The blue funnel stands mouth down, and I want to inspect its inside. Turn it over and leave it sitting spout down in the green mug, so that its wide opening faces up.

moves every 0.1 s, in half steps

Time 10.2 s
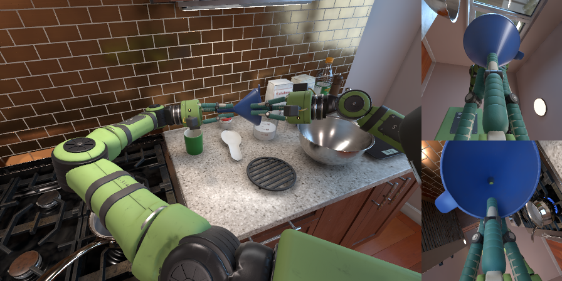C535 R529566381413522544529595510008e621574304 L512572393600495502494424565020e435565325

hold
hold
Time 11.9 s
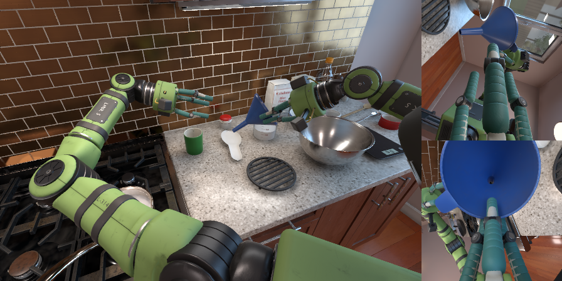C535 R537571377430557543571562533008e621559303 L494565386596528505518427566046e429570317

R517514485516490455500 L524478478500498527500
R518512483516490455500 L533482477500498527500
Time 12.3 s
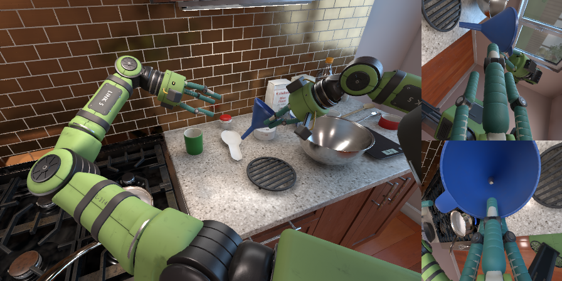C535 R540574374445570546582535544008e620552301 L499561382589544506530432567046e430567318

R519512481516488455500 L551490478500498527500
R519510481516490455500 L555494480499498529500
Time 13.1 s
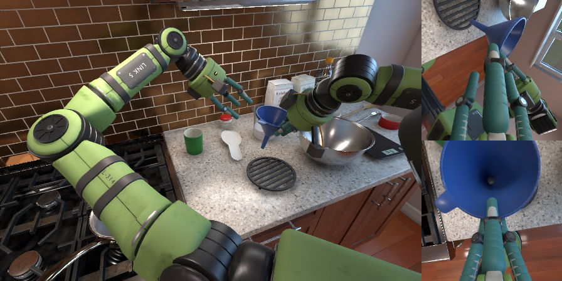C535 R546577368476580556582486556008e617539297 L517561376572569507547445569046e437549322

R519506473518490455500e481454479 L549520492500498527500
R517504474516490457500e481458481 L539522496500498525500
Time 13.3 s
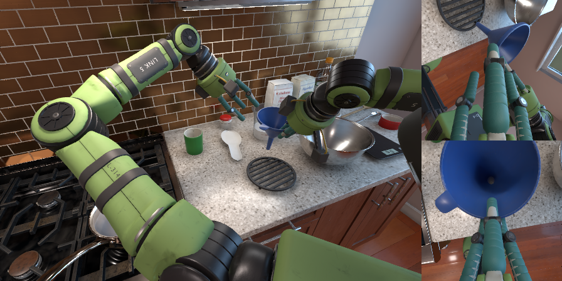C535 R547577365485579559578473557008e616535296 L521563376566574507551448569046e440544323

R514502477514492462500 L528522496499498523500
R509502484510494474500 L519516500499498516500
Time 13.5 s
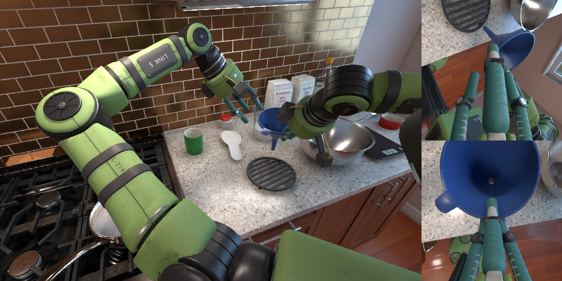C535 R548578363492578562572461557008e614532294 L524565375561579507554452569046e442541324

R505502491
R501502496502498492500 L504504501
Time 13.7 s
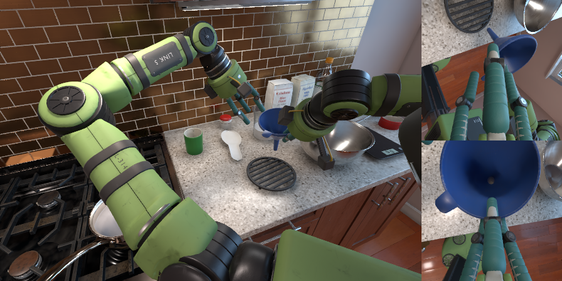C535 R549578362496577564569456557008e614531294 L525566375558581507555455570046e444539325

hold
hold
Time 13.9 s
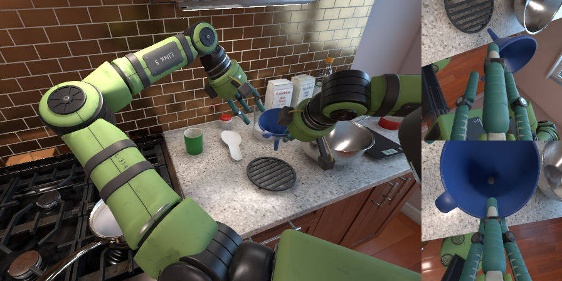C535 R549578362497577564568455558008e613531294 L526566376558581507555455570046e444539325

hold
L520526504503504499500
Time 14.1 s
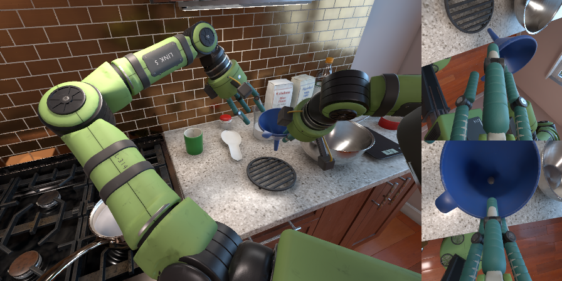C535 R549578362497577564568455558008e613531294 L525566376558581507555455570046e444539325

L539552508503506499500
L547566511
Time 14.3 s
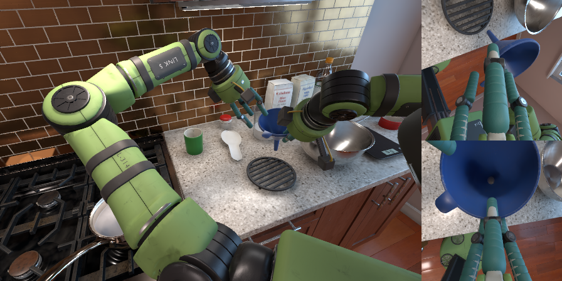C535 R549578362497577564568455557008e613531294 L529570376558581507556454568046e445539326

L543558509
L526538504
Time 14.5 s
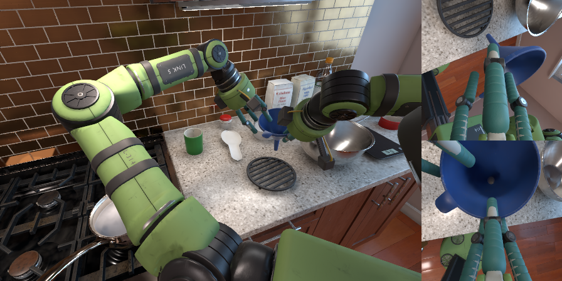C535 R549578362497577564568455558008e613531294 L532575377558581506557454568046e447539327

hold
L503506499
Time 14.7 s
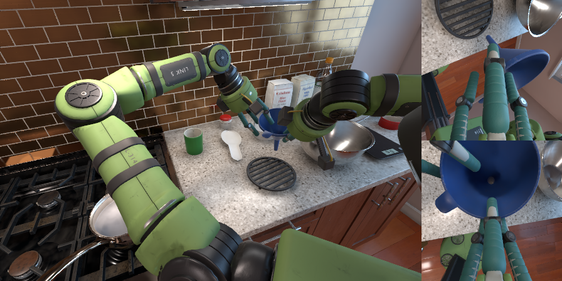C535 R549578362497577564568455558008e613531294 L533577377558581506557454568046e447539328

hold
hold
hold
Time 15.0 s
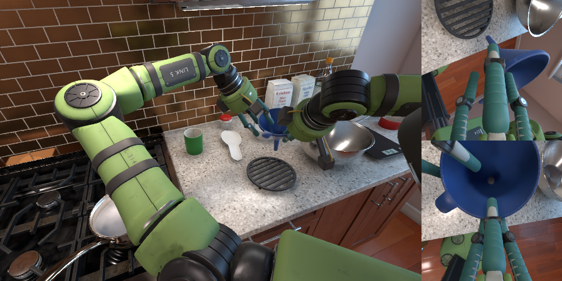C535 R549578362497577564568455558008e613531294 L533577377558581507557454568046e447539328

L500500500500500500460
L500500500500500500460
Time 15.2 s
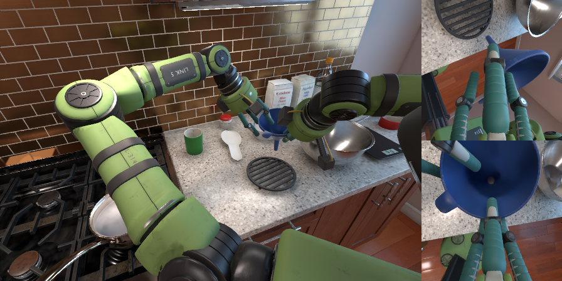C535 R549578362497577564568455558008e613531294 L533577377558581507557454568045e447539328

L500500500500500500460
L500500500500500500468
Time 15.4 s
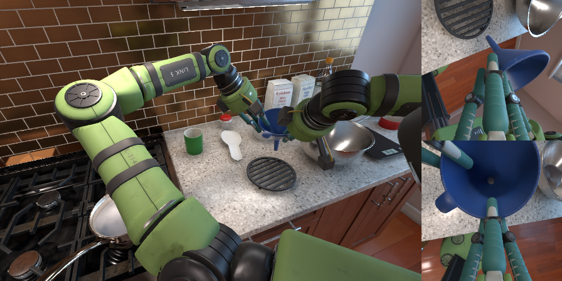C535 R549578362497577564568455557008e613531294 L533577377558581507557454568009e447539328

hold
R500500500
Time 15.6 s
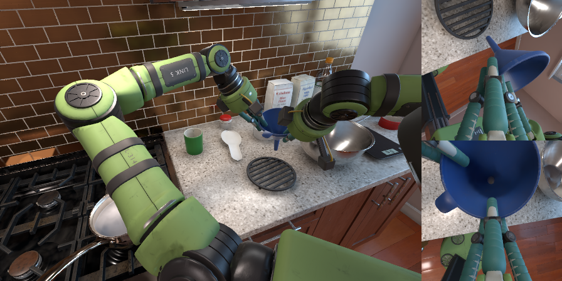C535 R549578362496577564568455558008e613531294 L533577377558581507557454568008e447539328

hold
hold
R500500500500500500538
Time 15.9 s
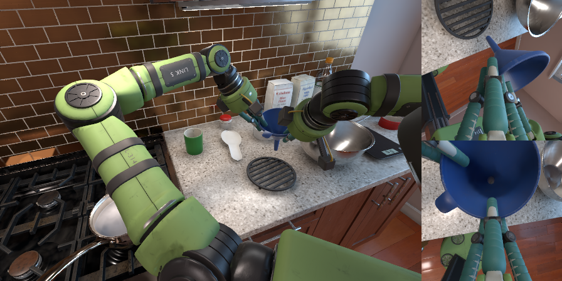C535 R549578362496577564568455558008e613531294 L533577377558581507557454568008e447539328

hold
hold
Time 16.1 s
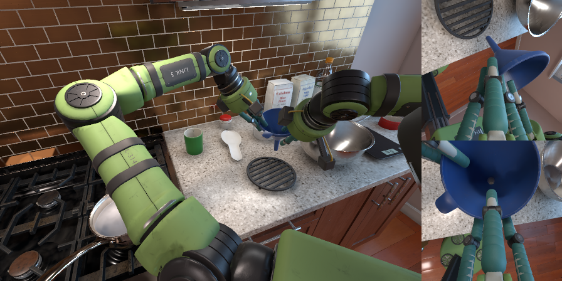C535 R549578362496577564568455558043e613531294 L533577377558581507557454568008e447539328

R500500500
hold
hold
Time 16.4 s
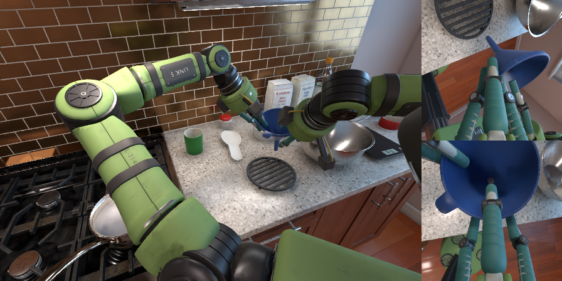C535 R549578362496577564568455558046e613531294 L533577377558581507557454568008e447539328

R500484485 L494504506500498500500
R502454461 L486514519498492499500
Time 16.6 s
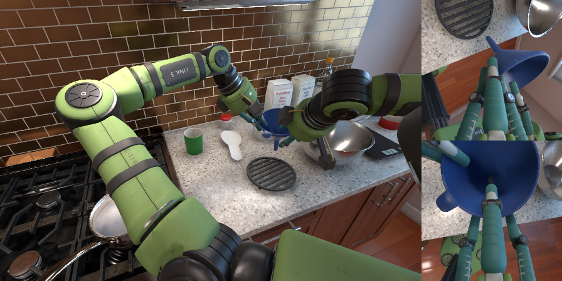C535 R549577361496577564568455558046e613530294 L533577378558581507557454568008e447539328

R503422436 L465520537496482501500
R503402419 L437522553492470499500
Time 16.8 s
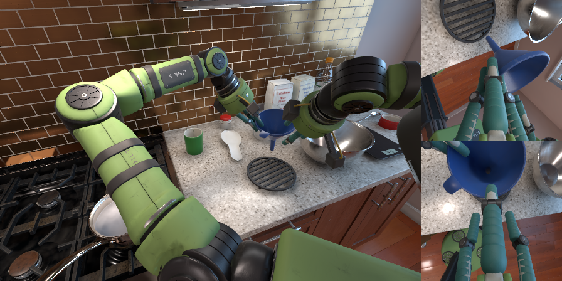C535 R549572358496577564568455558046e615527291 L531579380558581508554454571008e447540328

R504400415 L412518567491464501500
R504408422 L395514574489460501500
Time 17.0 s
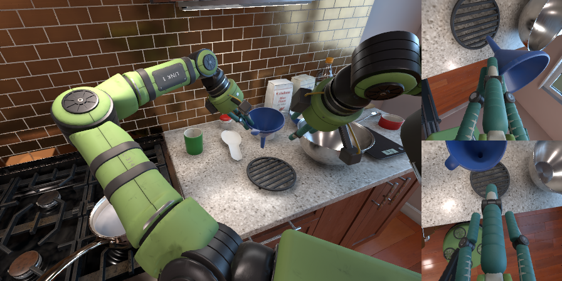C535 R550562349496576564568455557046e616523287 L523580386557581512545457578008e445542328

R502430440 L387510578491462501500
R503458465 L385504579491464501500
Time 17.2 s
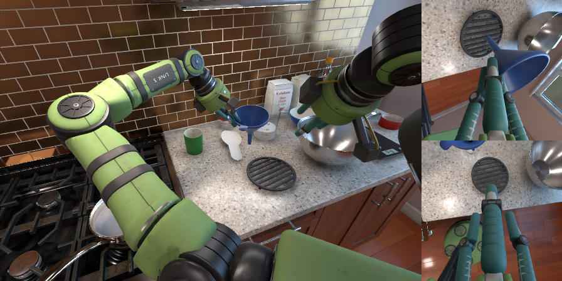C535 R550557345496576565568455557046e617520283 L516581391555582515538459583008e443544327

L385502579491466501500
L382500580491466501500
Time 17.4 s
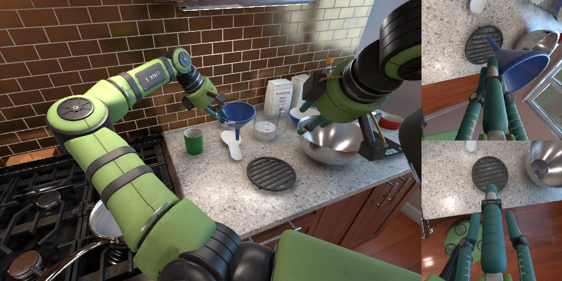C535 R550555343496576564568455557046e617519282 L507581397554582518530461587008e442545326

L383500578491466501500
L383498578491466501500
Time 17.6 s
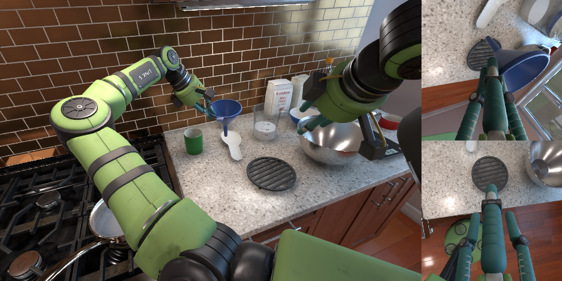C535 R550555343496577564568455558046e617519282 L494581405551583522520464591008e443545327

L382498576491464501500
L382498576491462501500
